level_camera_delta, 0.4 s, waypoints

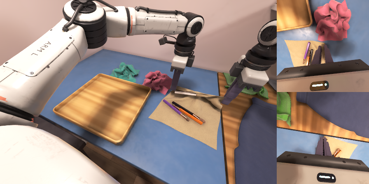R 354 336 321, 3 100 7, -42 7 -91, 2. L 169 342 422, 2 100 5, 42 -5 90, 13. Base. Head 32 42. Camera 397, 0 67 74, 100 0 0

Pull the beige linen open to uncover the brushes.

R501514503499500501501 L504517503497500502496 B500500500 E501500
